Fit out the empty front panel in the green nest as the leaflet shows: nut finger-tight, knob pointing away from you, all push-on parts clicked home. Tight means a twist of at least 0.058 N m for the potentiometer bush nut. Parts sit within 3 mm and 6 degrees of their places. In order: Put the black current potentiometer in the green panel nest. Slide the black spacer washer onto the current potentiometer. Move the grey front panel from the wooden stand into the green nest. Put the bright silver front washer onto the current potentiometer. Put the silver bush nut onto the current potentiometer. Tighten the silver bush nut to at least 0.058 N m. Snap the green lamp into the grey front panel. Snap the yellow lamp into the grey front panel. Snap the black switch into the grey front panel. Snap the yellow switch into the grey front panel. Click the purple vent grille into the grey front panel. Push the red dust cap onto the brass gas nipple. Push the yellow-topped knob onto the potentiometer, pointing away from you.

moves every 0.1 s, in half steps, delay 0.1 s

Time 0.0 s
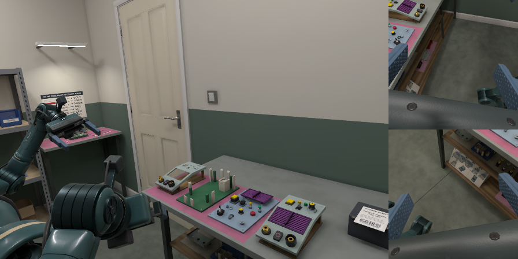C513 R469571364503562578597480512110e457586265 L406548451577543453441519421110e321585465

hold
R500496500 L500496500
R500488500e500488500 L500488500e500488500
R500476500e500476500 L500476500e500476500
R500466500e498464499 L500466500e500464500
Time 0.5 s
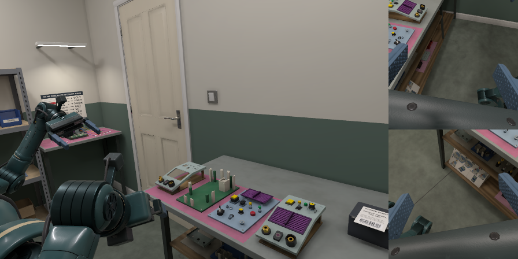C513 R469569364503562578597480512110e457585265 L406547451577543453441518421110e321584465

R500456500e504458501 L500456500e503458500
R500450500e506454502 L500448500e503452500
R500450500e504452501 L500450500e501452498
R500452500e500454500 L500454500e500454500
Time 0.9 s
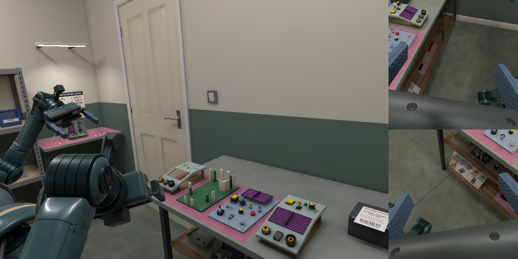C513 R469560364503562578597480512110e458576265 L406537451577543453441519421110e322575465

R500454500e500454500 L500456500e500456500
R500456500e500456500 L500456500e500456500
R500458500e500458500 L500458500e500456500
R500460500e498458499 L500460500e498458499
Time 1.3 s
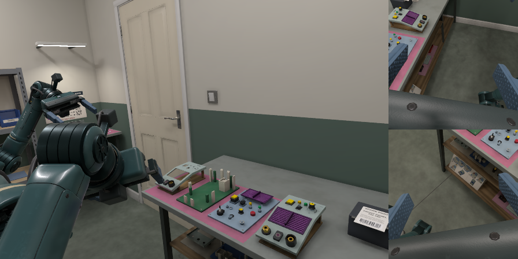C513 R469550364503562578597480512110e458567265 L406527451577543453441519421110e322565465

R500462500e498462499 L500462500e500462500
R500464500e500464500 L500464500e500464500
R500464500e500464500 L500464500e500464500
R500464500e500464500 L500464500e500464500
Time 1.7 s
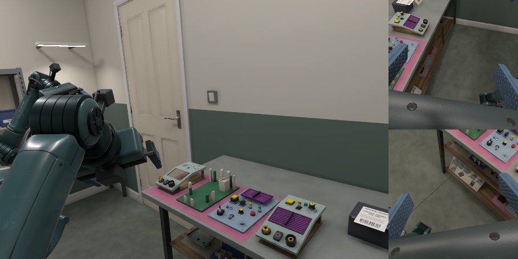C513 R469542364503562578597480512110e458558265 L406519451577544453441518421110e322557465

R500466500e500466500 L500464500e500464500
R500468500e500468500 L500468500e500468500
R500468500e500468500 L500470500e500470500
R500470500e500470500 L500470500e501470498
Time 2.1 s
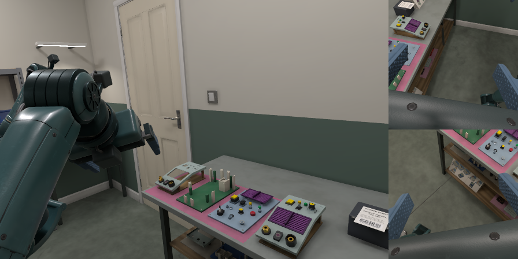C513 R469535364503562578597480512110e458551265 L406512451577543453441518421110e322550465

R500464500e500464500 L500464500e500464500
R500464500e500462500 L500462500e498462499
R500466500e498466499 L500466500e498464499
R500474500e491470498 L500474500e496470499
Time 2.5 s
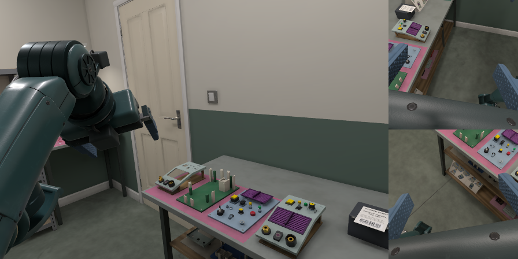C513 R469528364503562578597480512110e458544265 L406505451577543453441519421110e322542465

R500484500e491480498 L500484500
R500494500
hold
hold
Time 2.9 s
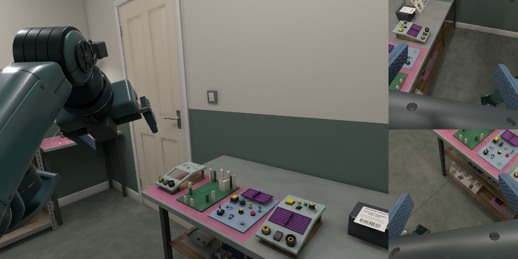C513 R469525364503562578597480512110e456540265 L406502451577543453441518421110e321538465

hold
hold
B502500499
B509500495
B520501488
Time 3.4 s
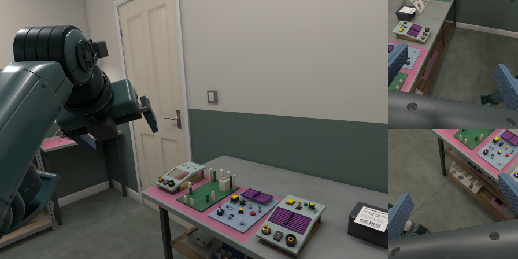C513 R469525364503562578597480512110e457540265 L406502451577543453441519421110e321538465

B532501482
B543501476
B552501471
B559501466
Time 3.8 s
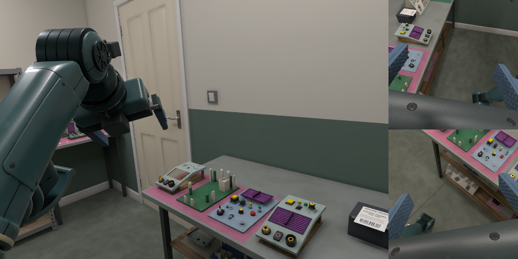C513 R475524370507562578598480507110e458540272 L416502460575543449438519424110e332538478

B564501463
B567500462
B569500461
B568500461
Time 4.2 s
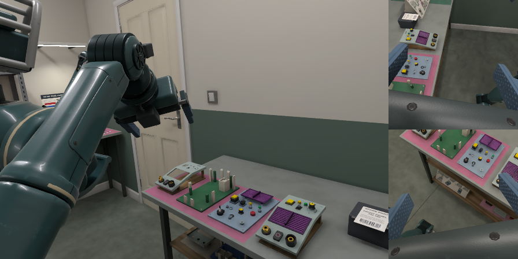C513 R488525383515562577598480497110e461540287 L439502478569543442430519431110e357538505

B565501462
B560501466
B554501470
B546501474
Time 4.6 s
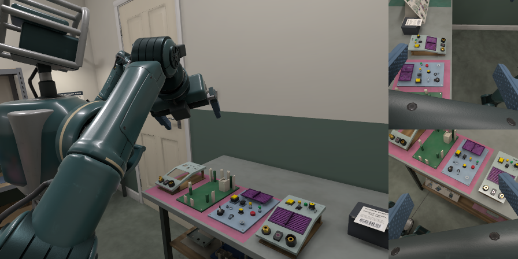C513 R504525394523562575597480486110e466540302 L466502495562543434423518439110e387538530

B536501479
B525500485
B513500492
hold
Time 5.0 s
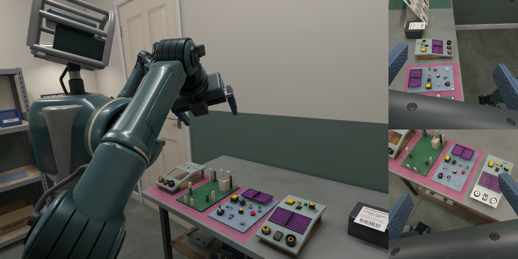C513 R513525401528562573596481480110e470540310 L482502503557543431419518444110e405538543

hold
hold
hold
hold
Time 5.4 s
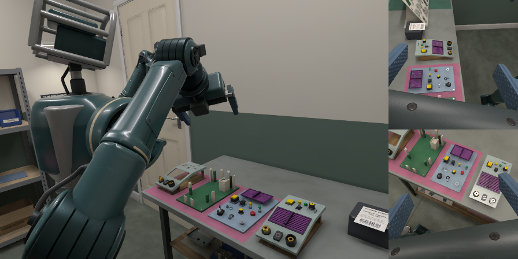C513 R513524400528562573596480480110e470540311 L482502503557543431419519445110e406538544

hold
hold
hold
R499498507501496498500
R497494516504492498500e509490502
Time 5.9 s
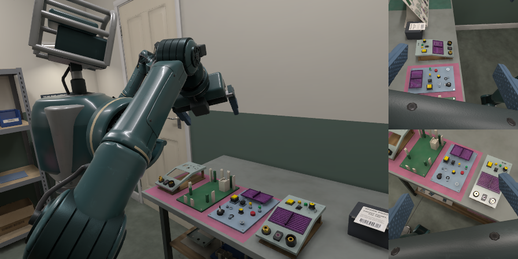C513 R514525400528562573596480480110e470540311 L482502503557543431419519445110e407538544

R495490527507486498500e514484502
R493484539510480498500e521480500
R491480550514474499500e534482500
R490476557520472499500e536478504
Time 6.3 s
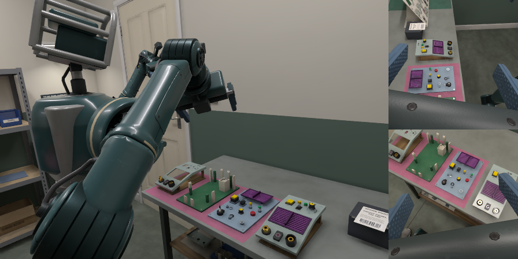C513 R513522406522558578597480488110e473537311 L482502503557543431419519445110e407538544

R486470565523470498500e544474507
R486464572527468499500e552474507
R487460576533468502500e556472514
R492458577537472506500e558472518
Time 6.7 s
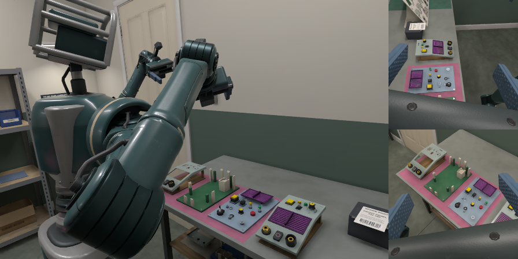C513 R510516419504545589598479506110e483532312 L482502503557543431419519445110e407538544

R499458578539478507500e567480523
R509458579541484511500e573482531
R522464579542490515500e572486533
R536474581540500518500e575492541
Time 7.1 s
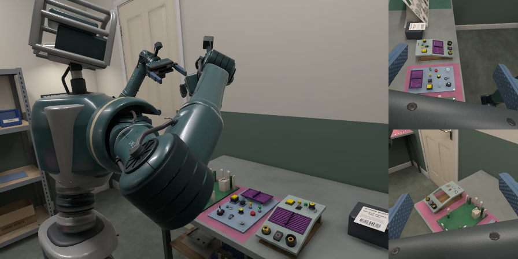C513 R511508436486519597597480517110e497527317 L482502503557543431419519445110e407538544

R553490580534510522500e576498547
R567510579529518525500e573506550
R578538578519528527500
R582566576508536528500
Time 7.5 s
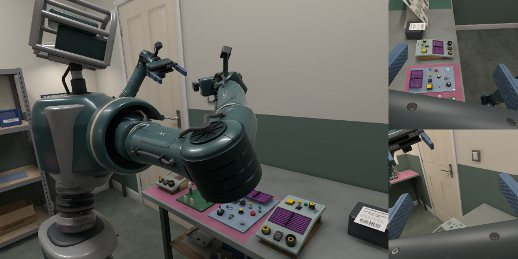C513 R521505453490492599599492509110e513526326 L482502503557543431419519445110e407538544

R580588569498538527500
R574606558488540526500
R562618548479540524500
R550620537475540523500
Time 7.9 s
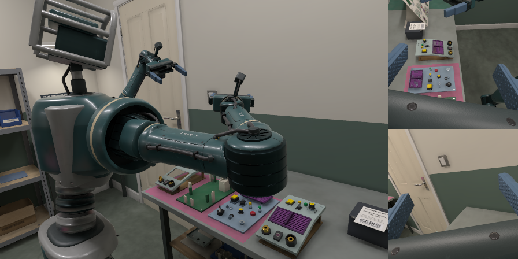C513 R538523468518493598598511483110e526533339 L482502503557544431419519445110e407538544

R537620527470536522500
R524620518465532522500e525550556
R511622509460528521500e520556554
R496624499457522519500e512556550
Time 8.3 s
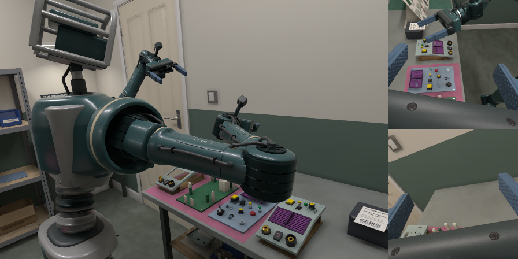C513 R546549474542518589587520455110e533543350 L482502503557544431419519445110e407538544

R484618491456518517500e508552546
R476610485456514517500e503550545
R469602481457510516500e500548540
R464592477460504516500e494546534
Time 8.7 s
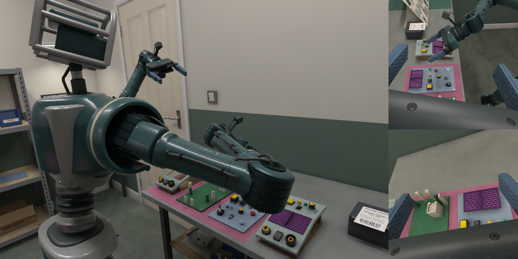C513 R543574473548549572577515438110e535554360 L482502503557543431419519445110e407538544

R461578475464502514500e492540530
R463566476467500511500e493534526
R466554478471498509500e493528523
R470542482477498509500e494524519
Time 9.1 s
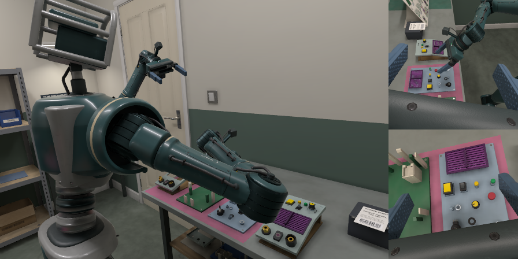C513 R535591468543571555575505434110e534563366 L482502503557544431419519445110e407538544

R476530485482498508500e495518515
R484520488488498505500e497512510
hold
R497502497
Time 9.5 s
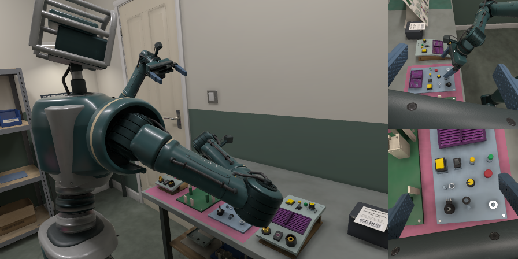C513 R530598464538580546576500435110e533567369 L482502503557543431419519445110e407538544

hold
R500500500
hold
R496510502500500500460
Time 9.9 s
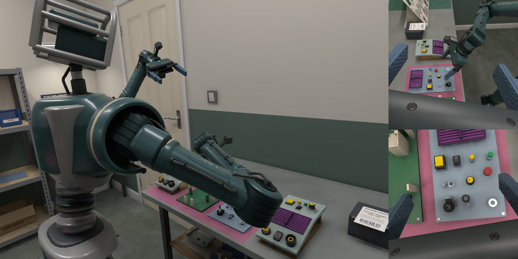C513 R530598464538581545576500435110e533567369 L482502503557543431419519445110e407538544

R485532505503498497460
R478552507504496495460
R478558507507496495460
R482554508507498495460
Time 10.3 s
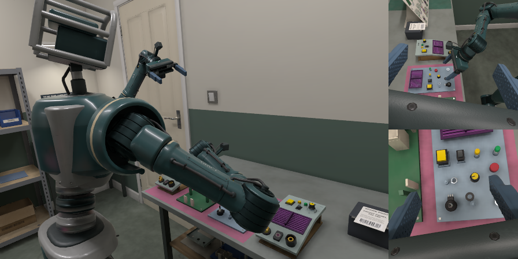C513 R526606465539579547577499437083e531570369 L482502503557543431419519445110e407538544

R483550507507496495460
R485548505507496495462
R488548505507496495500
R489540504
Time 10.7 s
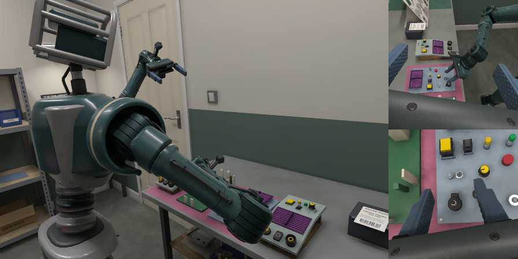C513 R523617467541575552579500439047e527575368 L482502503557543431419519445110e407538544

R493528502503498497500
R499514502
R500506500500500500500
R500502500
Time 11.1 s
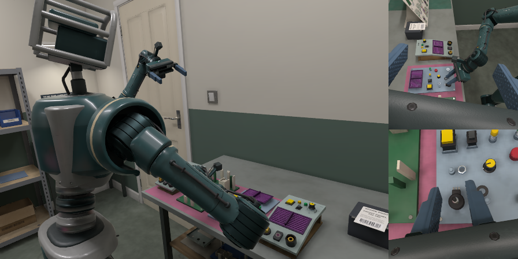C513 R522622467542573554580499440032e525578367 L482502503557543431419519445110e407538544

hold
hold
R499520502500500500488
R497538503
R496540502
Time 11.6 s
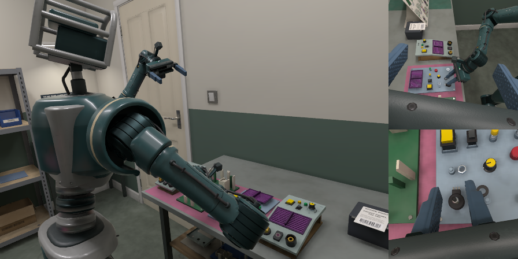C513 R522623467541574553580499439027e525578367 L482502503557543431419519445110e407538544

R497530500
R498518499
hold
hold
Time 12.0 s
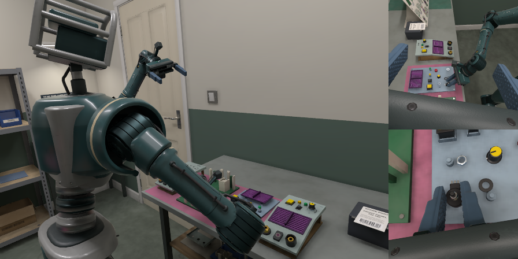C513 R521630467541574553580499439020e523580367 L482502503557543431419519445110e407538544

R500500500500500500480
hold
hold
hold
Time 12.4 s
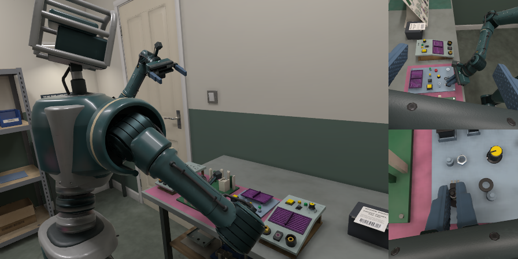C513 R521630467541574553580499439009e523580367 L482502503557543431419519445110e407538544

hold
hold
R500462500
R502424501
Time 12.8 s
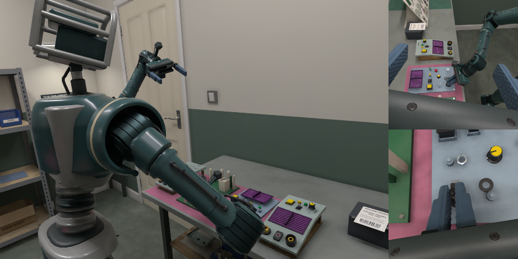C513 R521630467541574553580499439008e523580367 L482502503557543431419519445110e407538544

R502404507
R504410517
R509432545
R513460574500502500500
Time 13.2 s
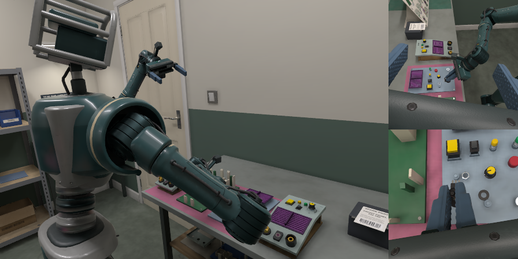C513 R522613469541574554580499439008e527576370 L482502503557543431419519445110e407538544

R517484597
R519494606
R520500612
R520500612e480506599
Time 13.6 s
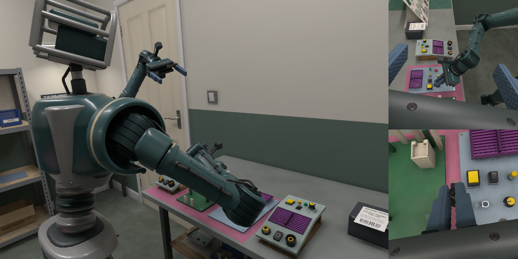C513 R525607487542574553579499439008e528578389 L482502503557544431419519445110e407538544

R521502610
R519506604501502498500
R515522581
R510536553
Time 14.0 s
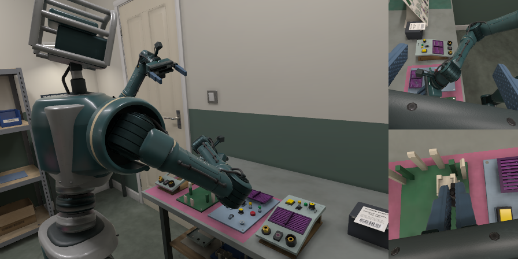C513 R530608510542574552579499438008e524578409 L482502503557544431419519445110e407538544

R506534524
R502522507
R500512500
hold
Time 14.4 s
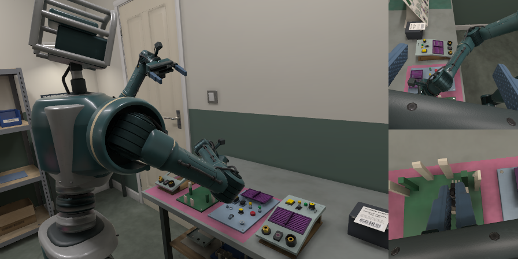C513 R531614517542574553578499438008e521579415 L482502503557544431419519445110e407538544

hold
hold
R498504499
R498506499499498502500
R498510499
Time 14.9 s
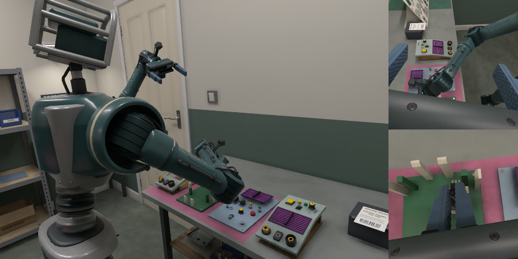C513 R531615517542574553578499438008e521579414 L482502503557543431419519445110e407538544

R500510500
R500512500
R500510500
R500510500
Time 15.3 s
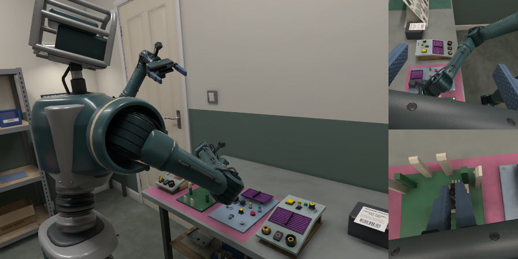C513 R531617517541574553579499439008e521579414 L482502503557543431419519445110e407538544

R500510500
R500510500
R500510500
R500508500
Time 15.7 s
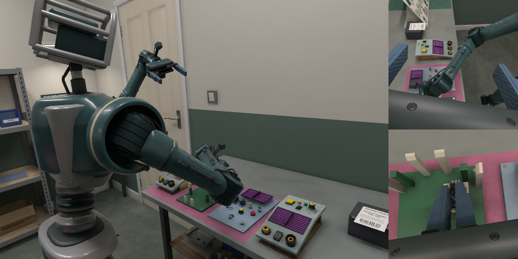C513 R531619517541574553579499439008e520580414 L482502503557543431419519445110e407538544

R500500500
hold
hold
hold
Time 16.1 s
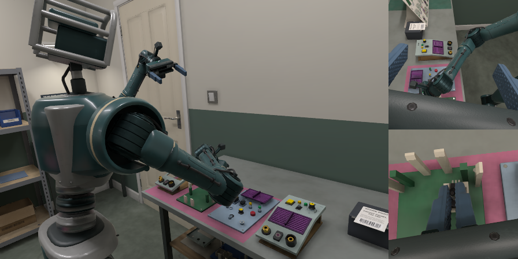C513 R531619517542574553579499439008e520580414 L482502503557543431419519445110e407538544

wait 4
R501500498500502500510
R501500498500502500508
hold
hold
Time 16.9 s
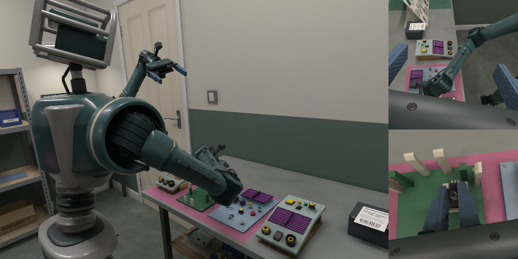C513 R531619517542574552578499438016e520580414 L482502503557543431419519445110e407538544

R498494499500500500522
R498470493496500505500
R500448482491500508500
R503458450484500513500
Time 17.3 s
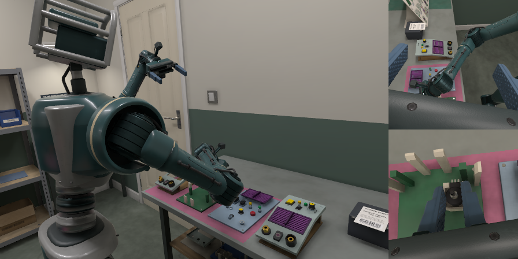C513 R531617516541575552578500438026e521579414 L482502503557543431419518445110e407538544

R504484419480502514500
R505500399478502516500
R503504392477502517500
R503504392477502517500
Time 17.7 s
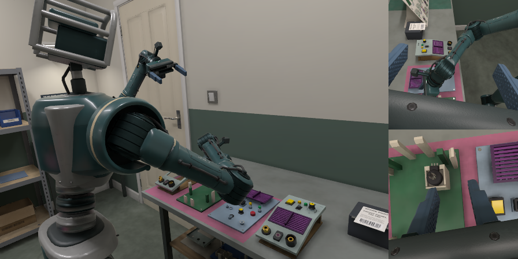C513 R531611502534585542578500437038e527576406 L482502503557543430419519445110e407538544

R503506392477502517500
R502506391476502519500
R502506393476502519500
R501514406477502517500
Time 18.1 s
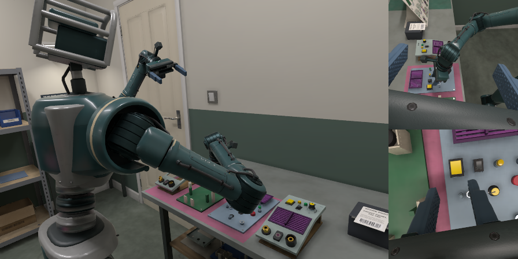C513 R531611479523593527577500437038e531573391 L482502503557543430419518445110e407538544

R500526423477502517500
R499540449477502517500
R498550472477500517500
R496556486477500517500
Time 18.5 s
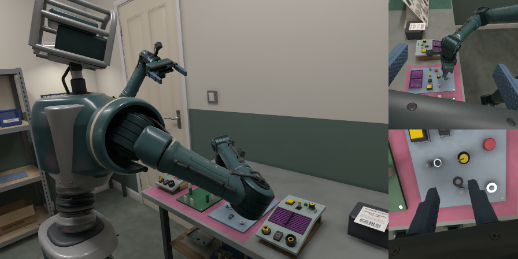C513 R531616463511599512577500436038e532571382 L482502503557543431419519445110e407538544

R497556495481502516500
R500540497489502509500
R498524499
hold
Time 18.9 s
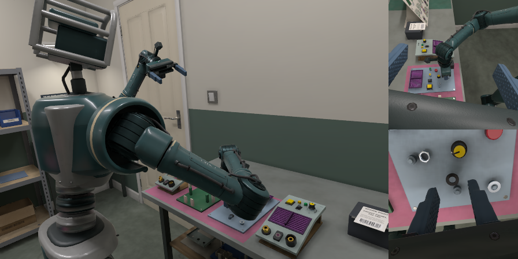C513 R531627461500600500576500435038e531574387 L482502503557543431419518445110e407538544

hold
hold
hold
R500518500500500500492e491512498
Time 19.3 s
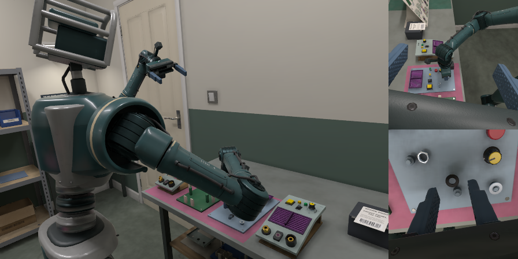C513 R531628461500600499576500435038e531574387 L482502503557543431419519445110e407538544

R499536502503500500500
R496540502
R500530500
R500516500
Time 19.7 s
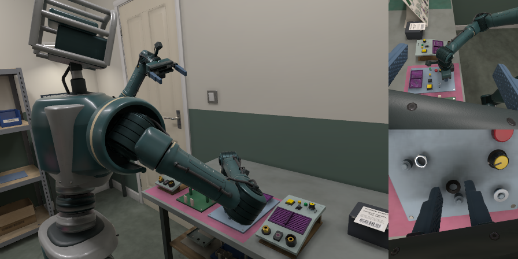C513 R530634462500600501576500435030e529577386 L482502503557543431419519445110e407538544

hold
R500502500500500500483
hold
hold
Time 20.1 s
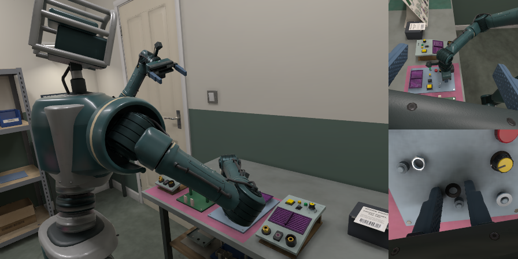C513 R530636462500600501576500435029e528577386 L482502503557543431419519445110e407538544

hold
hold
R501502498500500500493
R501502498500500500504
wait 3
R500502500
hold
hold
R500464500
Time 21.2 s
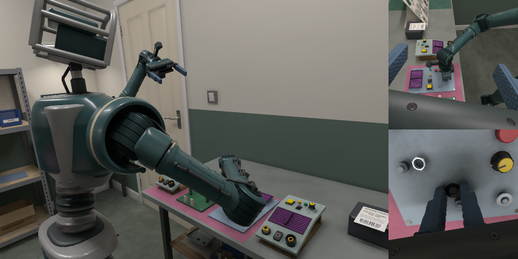C513 R530636462500600501576500435019e528577386 L482502503557543431419519445110e407538544

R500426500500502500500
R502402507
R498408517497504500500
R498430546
